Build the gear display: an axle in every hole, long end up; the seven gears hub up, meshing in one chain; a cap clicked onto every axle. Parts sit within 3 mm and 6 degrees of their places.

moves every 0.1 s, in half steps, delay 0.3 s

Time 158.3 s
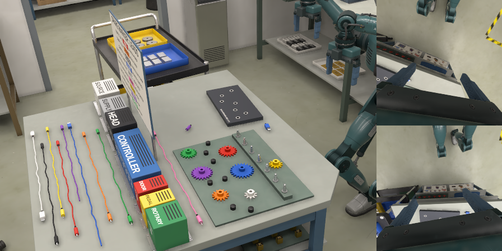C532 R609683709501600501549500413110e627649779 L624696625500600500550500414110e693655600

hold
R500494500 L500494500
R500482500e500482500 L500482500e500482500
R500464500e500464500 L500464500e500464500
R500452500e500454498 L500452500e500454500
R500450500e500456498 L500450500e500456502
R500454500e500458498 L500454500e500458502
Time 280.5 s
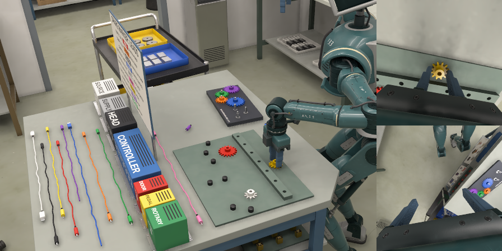C532 R595665747501600500461500408110e661631775 L555746569500600500531500405036e622685536

hold
hold
hold
hold
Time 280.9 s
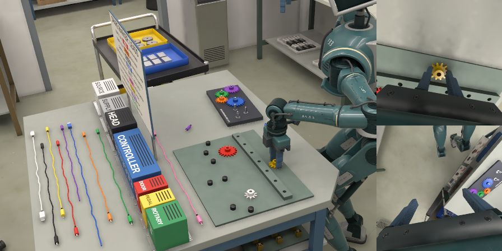C532 R595665747501600500461500408110e661631775 L555746569500600500531500405029e622685536

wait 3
L500484502
L499466504
L497448512e492508500
L492440523
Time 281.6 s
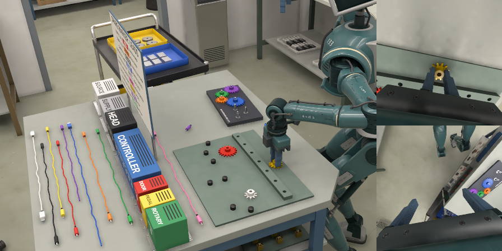C532 R595665747501600500461500408110e661631775 L555746569500600500531500405021e622685536

L486444548
L480456571500498498500
L477474587
L475490595500498500500
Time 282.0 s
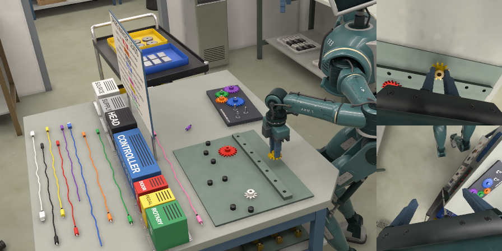C532 R595665747501600500461500408110e661631775 L555736572499600500531500405021e620686536

L474498597
L474500599
L472500598
L472500598
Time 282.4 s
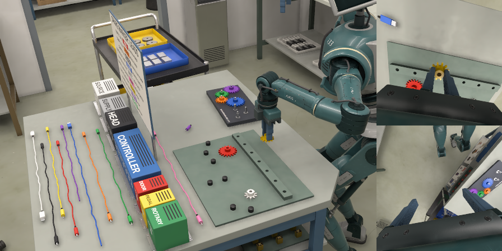C532 R595665747501600500461500408110e661631775 L550730590500600500533500405021e603685539

L474500599502498500500
Re498500500 L474500599e412496565
L472500596500498500500
L472500596
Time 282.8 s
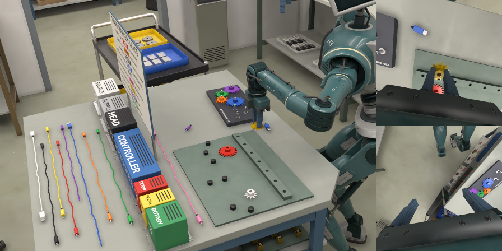C532 R595665747501600500461500408110e661631775 L544730611500600500533500406021e581685548

L474500599
L474500599
L472500598
L473502594502498500500
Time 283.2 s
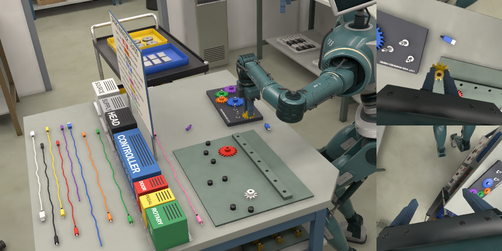C532 R595665747501600500461500408110e661631775 L538730633500600499534499406021e562685563

L477506585e464496578
Re500502502 L480510573e475496568
L485514554
L489518534
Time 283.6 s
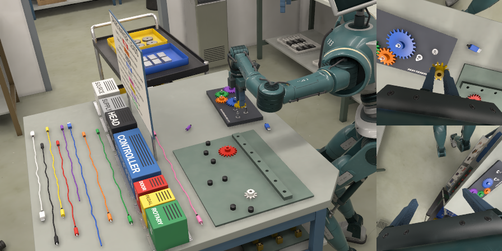C532 R595665747501600500461500408110e661631775 L532730654501600500535499406021e550685582

L494518517500498500500
L498514508
L500508502
hold
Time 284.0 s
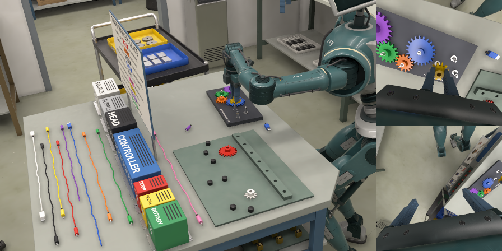C532 R594666748501600500461500408110e661632775 L528733666500600500535500406021e546685594

hold
hold
hold
L500504500
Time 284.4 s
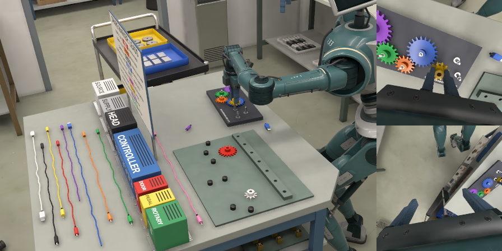C532 R595665747501600500461500408110e661632775 L528735667500600500536500407021e546686595

L502510500500498500500
L502514500
L500514500
L500516500
L500516500
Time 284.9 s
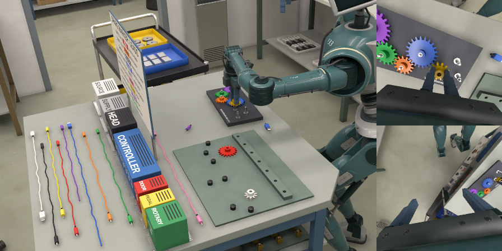C532 R595665747501600500461500408110e661632775 L528736667500600500537500407021e546686595

L500516500
L500516500
L500516500
L500514500
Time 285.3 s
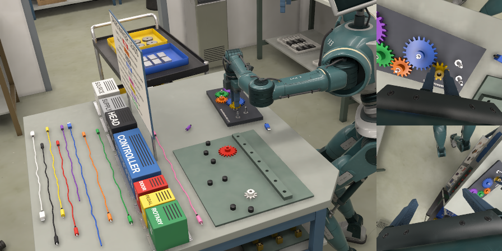C532 R595665747501600500461500408110e661632775 L528740667500600500537500407021e546688595

hold
L500502500
hold
hold
